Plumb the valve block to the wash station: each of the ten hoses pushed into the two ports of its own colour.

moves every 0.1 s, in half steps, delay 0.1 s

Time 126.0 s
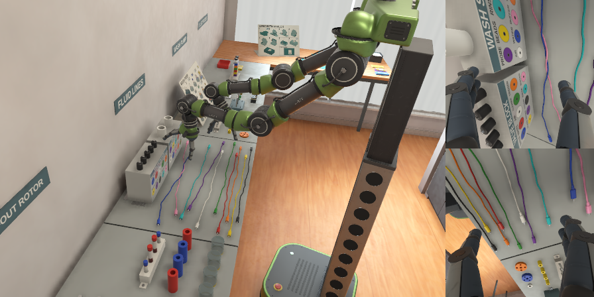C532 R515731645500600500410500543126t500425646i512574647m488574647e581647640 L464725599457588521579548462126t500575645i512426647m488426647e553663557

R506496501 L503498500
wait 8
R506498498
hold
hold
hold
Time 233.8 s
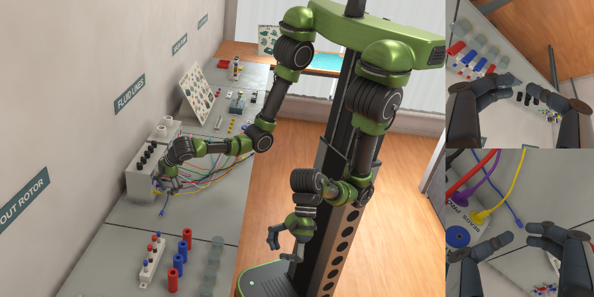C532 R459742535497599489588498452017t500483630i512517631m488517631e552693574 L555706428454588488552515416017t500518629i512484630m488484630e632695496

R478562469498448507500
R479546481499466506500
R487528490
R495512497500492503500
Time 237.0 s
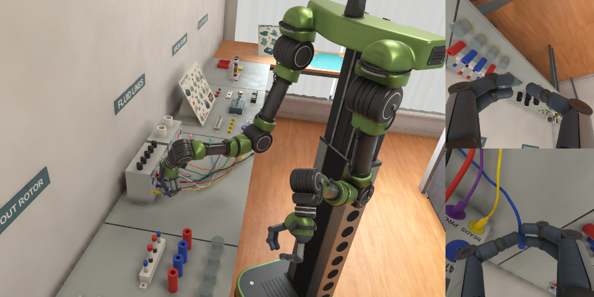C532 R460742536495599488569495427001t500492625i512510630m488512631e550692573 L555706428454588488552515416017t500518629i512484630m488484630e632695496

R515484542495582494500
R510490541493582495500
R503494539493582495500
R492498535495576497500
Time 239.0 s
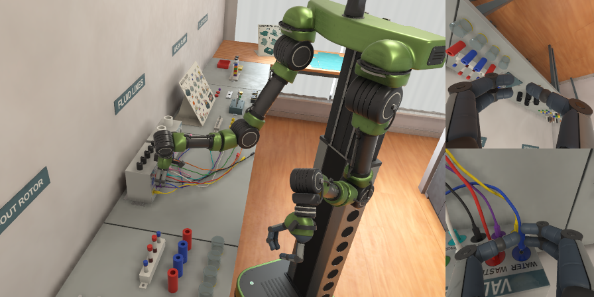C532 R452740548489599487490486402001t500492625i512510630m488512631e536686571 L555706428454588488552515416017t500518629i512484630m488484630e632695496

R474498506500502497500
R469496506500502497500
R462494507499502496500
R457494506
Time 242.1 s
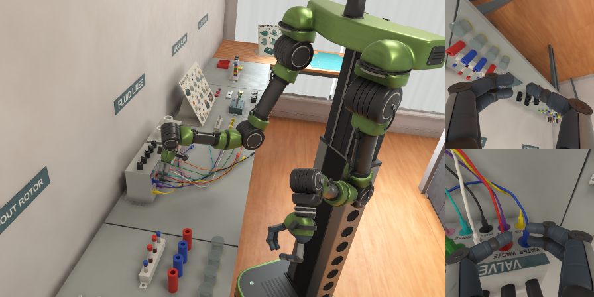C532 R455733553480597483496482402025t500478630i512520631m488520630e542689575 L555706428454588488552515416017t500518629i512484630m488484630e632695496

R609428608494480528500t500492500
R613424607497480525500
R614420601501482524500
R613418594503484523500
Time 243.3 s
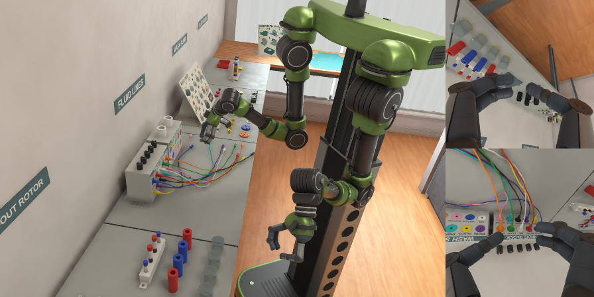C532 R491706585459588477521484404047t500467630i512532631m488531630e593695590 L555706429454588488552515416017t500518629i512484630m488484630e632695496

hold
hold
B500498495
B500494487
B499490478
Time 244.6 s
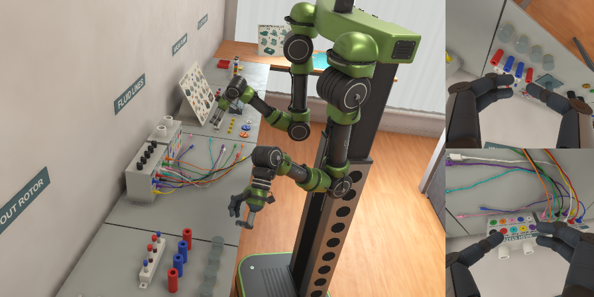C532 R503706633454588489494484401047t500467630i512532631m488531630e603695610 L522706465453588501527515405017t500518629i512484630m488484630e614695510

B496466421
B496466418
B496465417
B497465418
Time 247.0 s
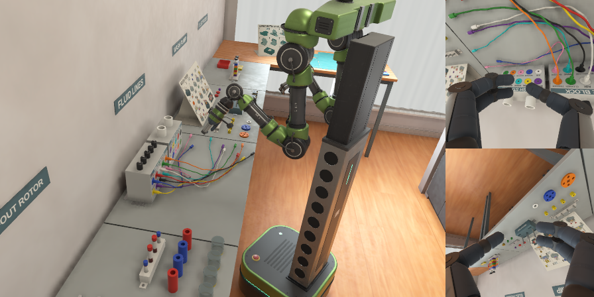C532 R606706735460588526424484436047t500467630i512532631m488531630e657695647 L497706606468588535449515415017t500518629i512484630m488484630e592695570

L521500549491536495500
L529510572487552493500
L539528594482566494500
L545546608478574495500
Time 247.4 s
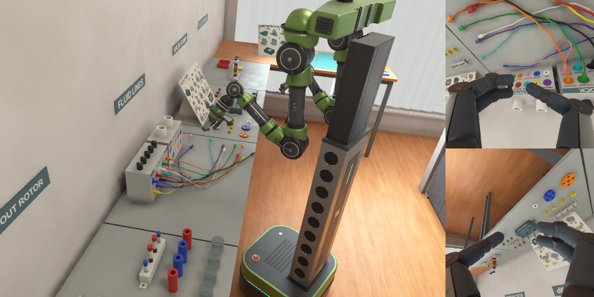C532 R606706735460588526424484436047t500467630i512532631m488531630e657695647 L499706611474590535440514421017t500518629i512484630m488484630e590695570

L548570615476578496500
L549588617476580499500
L550604614477578500500
L549614609478574502500
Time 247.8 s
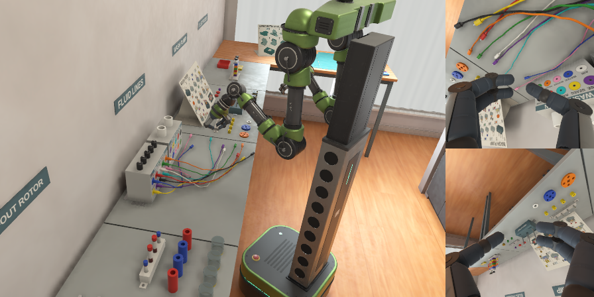C532 R606706735460588526424484436047t500467630i512532631m488531630e657695647 L507715630491595530412507453017t500518629i512484630m488484630e586696569

L547624604480570503500
L544628598482566507500
L540626586485560507500
L534618575488552507500
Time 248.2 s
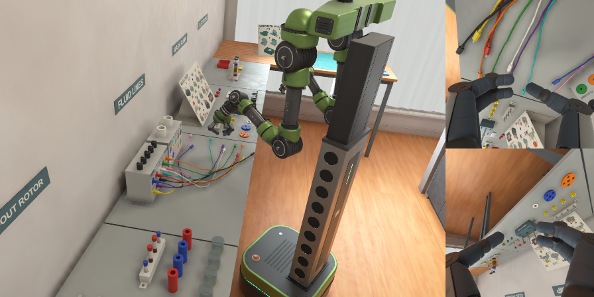C532 R606706735460588526424484436047t500467630i512532631m488531630e657695647 L513731645499598520401502485017t500518629i512484630m488484630e582696570

L528598557491540505500
L520576541495528504500
L511546524
L507524509500508503500
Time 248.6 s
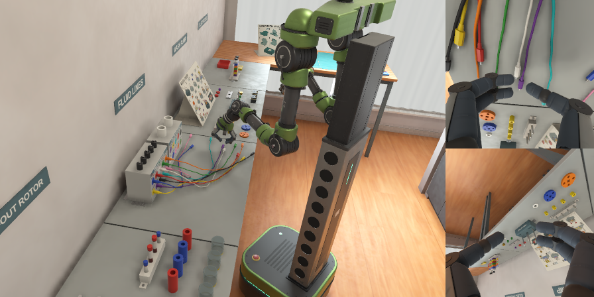C532 R606706735460588526424484436047t500467630i512532631m488531630e657695647 L518751657501599513401499514017t500518629i512484630m488484630e579697573

hold
hold
hold
hold
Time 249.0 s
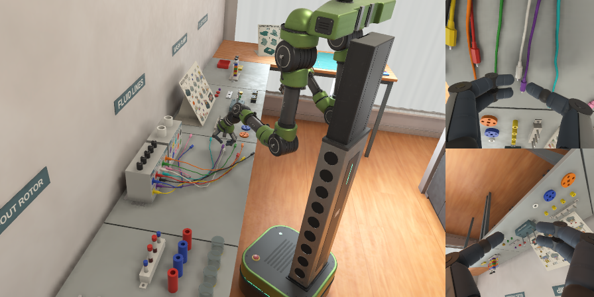C532 R606706735460588526424484436047t500467630i512532631m488531630e657695647 L519754658500599512402498518017t500518629i512484630m488484630e579697573

L500516497493500498500
L498534494486502496500
L498548494483502495500
L501552494486502498500
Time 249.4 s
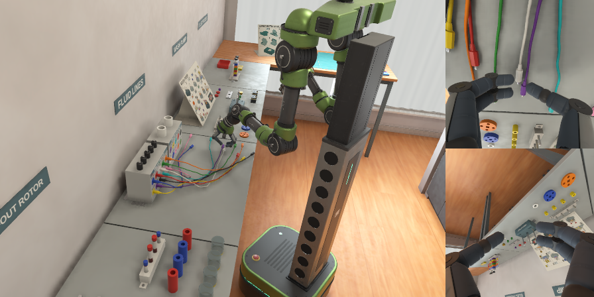C532 R606706735460588526424484436047t500467630i512532631m488531630e657695647 L519756658501600510402499518017t500518629i512484630m488484630e578697574

L511540494492502499500
L522524493
L529508492
L531502491
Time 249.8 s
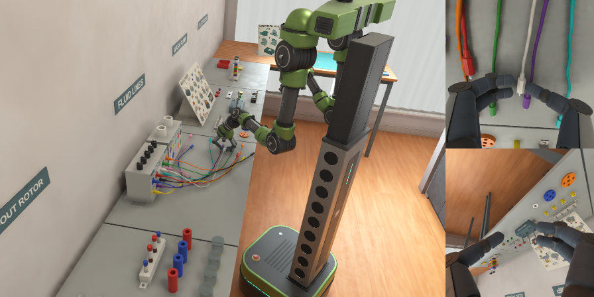C532 R606706735460588526424484436047t500467630i512532631m488531630e657695647 L521763657502600503402502519017t500518629i512484630m488484630e577697576

L523500494
hold
L503506498506498501500
L496510498511498501500
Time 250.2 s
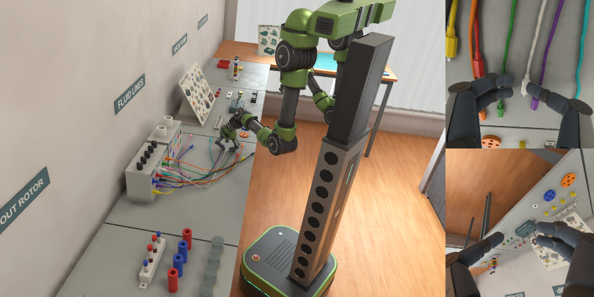C532 R606706735460588526424484436047t500467630i512532631m488531630e657695647 L524763656502600503402501519017t500518629i512484630m488484630e578697574

L492514499515500503500
L493514501515500503500t500499501
hold
hold
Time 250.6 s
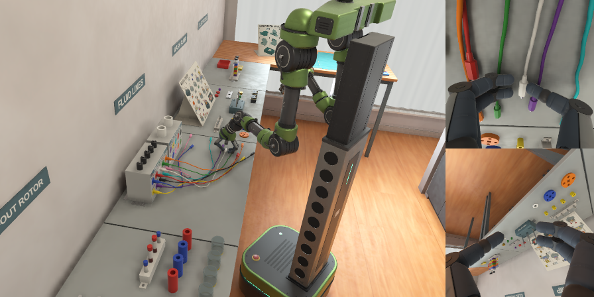C532 R606706735460588526424484436047t500467630i512532631m488531630e657695647 L523765657501599511402499519017t500518629i512484630m488484630e579696572

hold
Lt500501500
Li500500501
hold
Lt500501501
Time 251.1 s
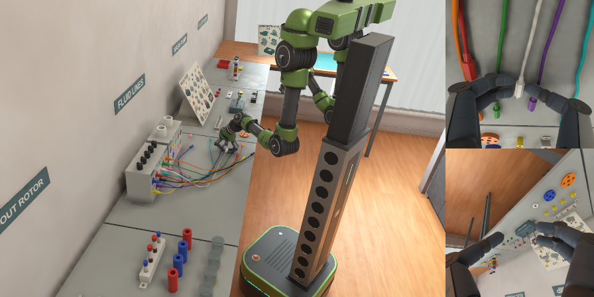C532 R606706735460588526424484436047t500467630i512532631m488531630e657695647 L522765657500599512402498519016t500517629i512483630m488484630e579696571

hold
Lt500497501i500504501m500504501
Lt500496500
Lt500495500i500505500m500505500
L500502497t500495500i500505500m500506500
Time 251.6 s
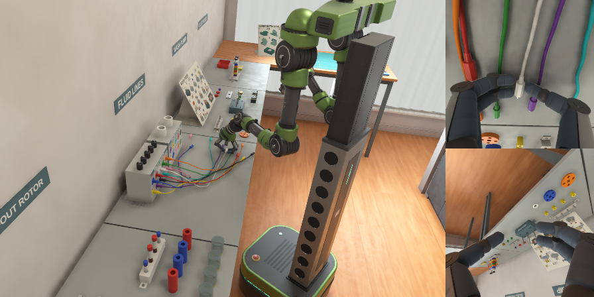C532 R606706735460588526424484436047t500467630i512532631m488531630e657695647 L523765657500599512402498519012t500515629i512486631m488486631e579696571

Lt500501500i500505500m500501499
Lt500495497i500504498m500504497
Lt500485490i500511494m500512493
Lt500477482i500516489m500518489
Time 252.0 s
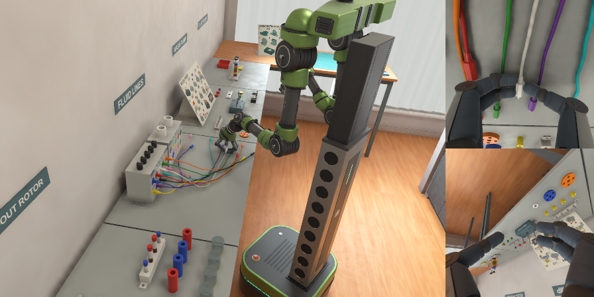C532 R606706735460588526424484436047t500467630i512532631m488531630e657695647 L523765657500599512402498518008t500514629i512489631m488488631e579696571

Lt500477481i500518488m500519488
Lt500479483
Lt500482486
Lt500482487
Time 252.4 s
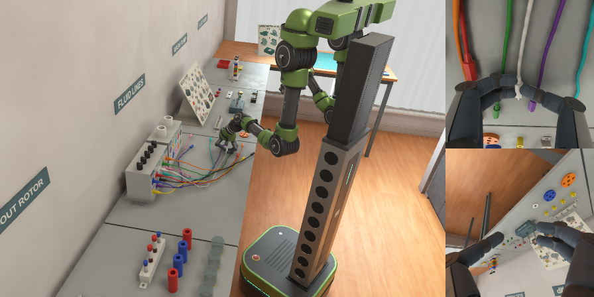C532 R606706735460588526424484436047t500467630i512532631m488531630e657695647 L523765657501599512402498518002t500508625i512489630m488489630e579696571

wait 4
L496486495500498500500
L488470489500492500500
L469450474500476500500
L447438455500458500500
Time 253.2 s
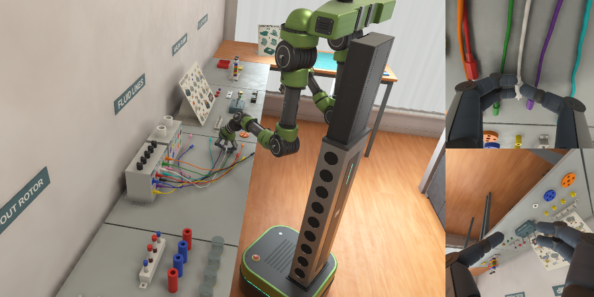C532 R606706735460588526424484436047t500467630i512532631m488531630e657695647 L521763656500599512401499516002t500508625i512489630m488489630e579696571

L427440438500440500500
L413450423500428500500
L406464417497422500500
L403474411497420500500
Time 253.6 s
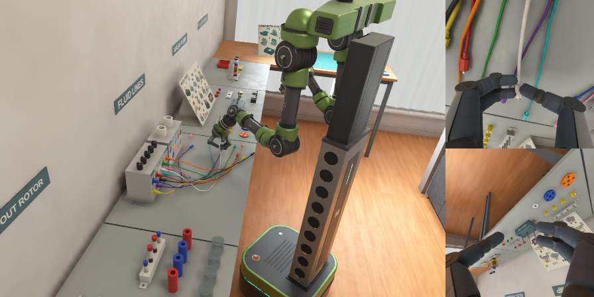C532 R606706735460588526424484436047t500467630i512532631m488531630e657695647 L510754647497599512401499485002t500508625i512489630m488489630e580696572

L402482406497418500500
L402488402499418498500
L403492398499416498500
L405496397499418498500
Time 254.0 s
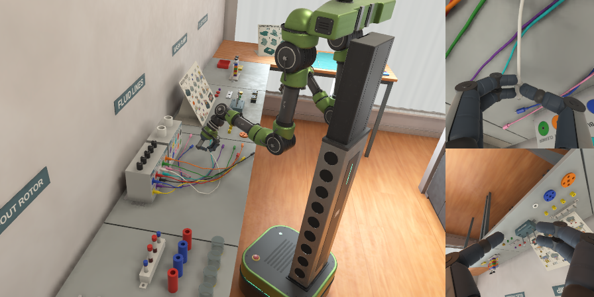C532 R606706735460588526424484436047t500467630i512532631m488531630e657695647 L494751632494599509417500444002t500508625i512489630m488489630e576697577

L406500398497418500500
L407504403497418500500
L412510419497422500500
L419514437499430498500
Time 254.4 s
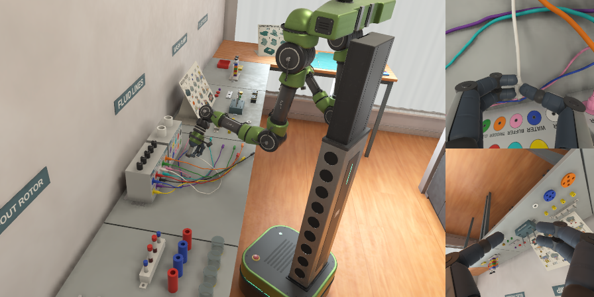C532 R606706735460588526424484436047t500467630i512532631m488531630e657695647 L480752617491599506449501414002t500508625i512489630m488489630e568696582

L430514461499446498500
L443512479499462498500
L463506491
hold
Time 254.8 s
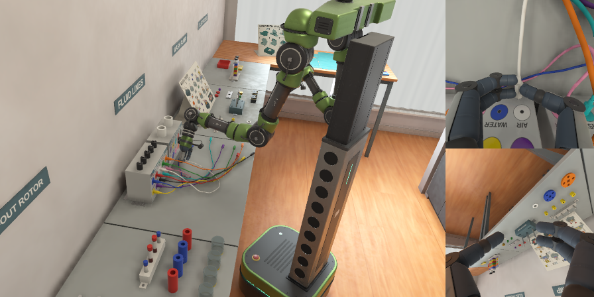C532 R606706735460588526424484436047t500467630i512532631m488531630e657695647 L469754611491600503475501403002t500508625i512489630m488489630e556694587

hold
L499498498
hold
hold
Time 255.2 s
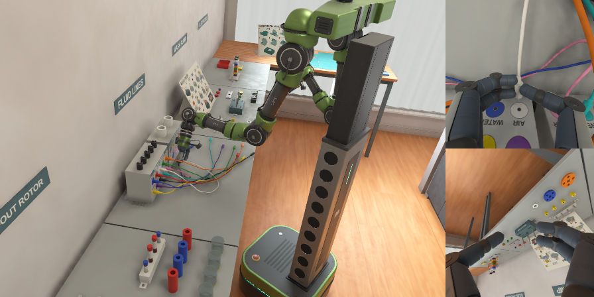C532 R606706735460588526424484436047t500467630i512532631m488531630e657695647 L467754610491600502479500402002t500508625i512489630m488489630e553693588

hold
hold
hold
hold
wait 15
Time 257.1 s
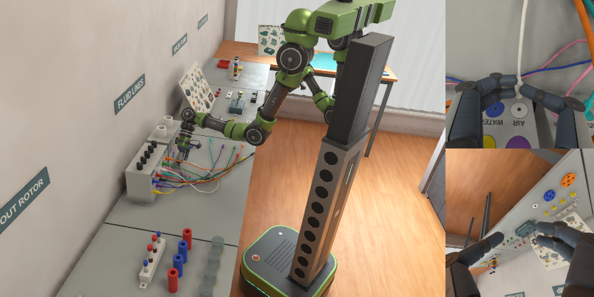C532 R606706735460588526424484436047t500467630i512532631m488531630e657695647 L467754610491600502478500402002t500508625i512489630m488489630e553693588

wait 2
L486500501
L470500501
L461500503
L464498503
L470498504
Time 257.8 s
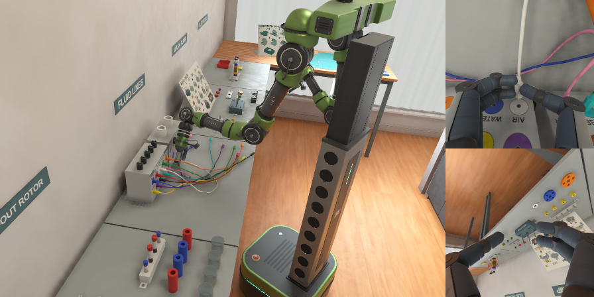C532 R606706735460588526424484436047t500467630i512532631m488531630e657695647 L463755610492600502479500402002t500508625i512489630m488489630e550692590

L474498503500498500500
L473498504499498498500
L470496504499498496500
L464494506499498496500
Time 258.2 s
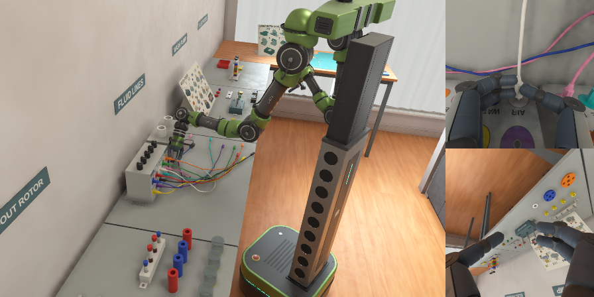C532 R606706735460588526424484436047t500467630i512532631m488531630e657695647 L459755611492600502479500402002t500508625i512489630m488489630e545690591

L461494506500496497500
L463494504
L470496504
L481496502500500500500
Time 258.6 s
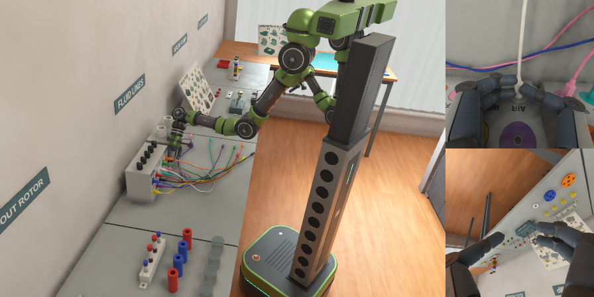C532 R607706735460588526424484436047t500467630i512532631m488531630e657695647 L457755611494600501480500402002t500508625i512489630m488489630e541688593

L492496499501502502500
L500496500501502502500
L506496498501502502500
L506496498
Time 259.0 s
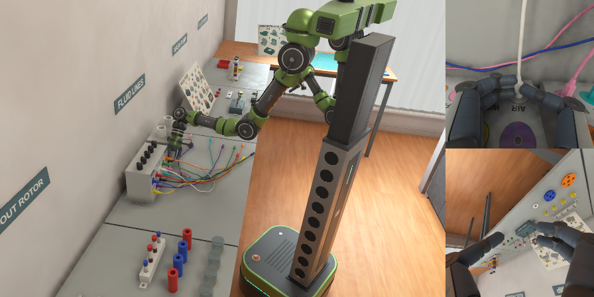C532 R607706735460588526424484436047t500467630i512532631m488531630e657695647 L457755611492600501480500402002t500508625i512489630m488489630e543689592

hold
hold
hold
hold
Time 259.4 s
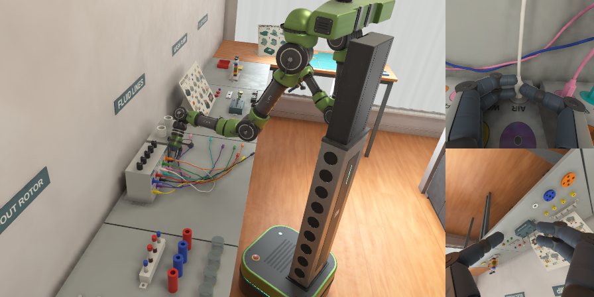C532 R605706735460588526424484436047t500467630i512532631m488531630e657695647 L457755611492600502479500402002t500508625i512489630m488489630e544690592

hold
Lt500484488i500517489m500517489
Lt500493496i500508494m500509494
Lt500505503i500498499m500499499
Lt500509504i500495500m500495500
Lt500510504i500494500m500495500
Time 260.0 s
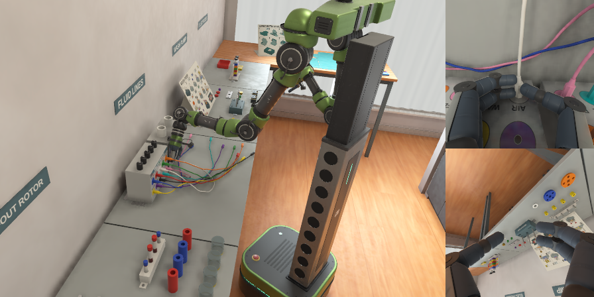C532 R606706735460588526424484436047t500467630i512532631m488531630e657695647 L457754611492600502479500402006t500510626i512488630m488487631e544690592

Lt500508503m500495500
Lt500503501i500498500m500498500
hold
L506490501t500499500
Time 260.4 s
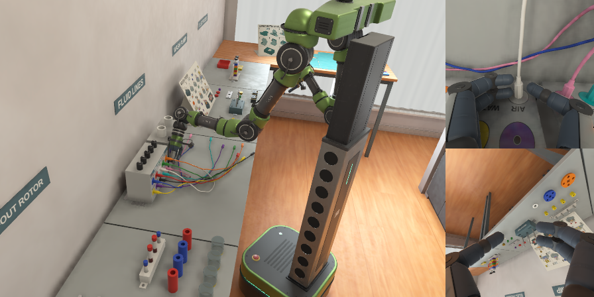C532 R606706735460588526424484436047t500467630i512532631m488531630e657695647 L458754611492600502479500402019t500519630i512483630m488483630e544690592

L511476501
L529464510501502502500
L552460527505504503500
L563466557509506505500
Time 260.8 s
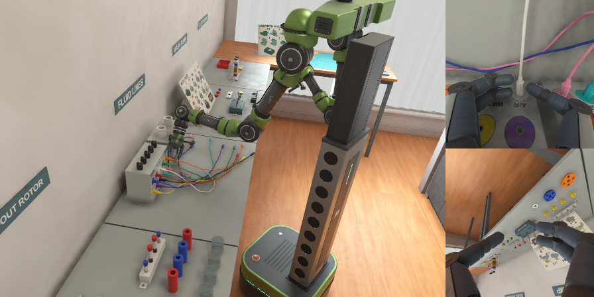C532 R606706735460588526424484436047t500467630i512532631m488531630e657695647 L460751612492600502479500402018t500518630i512483630m488483630e546690591

L554478587513510507500
L535490618518512506500
L516498643521514507500
L510506658523516507500
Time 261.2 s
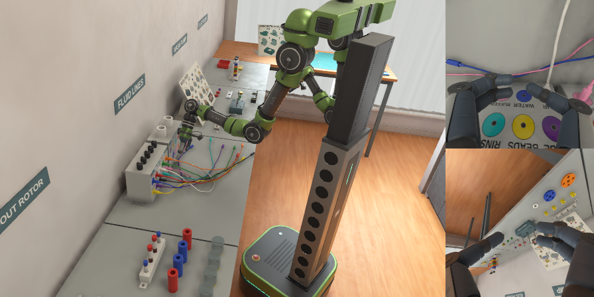C532 R606706735460588526424484436047t500467630i512532631m488531630e657695647 L467748626488599510474506404018t500518630i512483630m488483630e552692592

L515512664525516509500
L526516658525516509500
L533520648525514509500
L533520625521512507500
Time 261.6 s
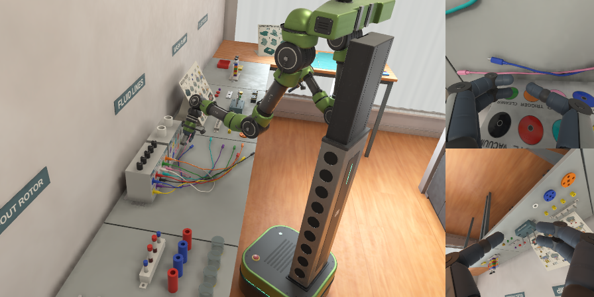C532 R606706735460588526424484436047t500467630i512532631m488531630e657695647 L469750652485596523465516408018t500518630i512483630m488483630e550690599

L529520597517508505500
L520516563512506503500
L510510535
hold
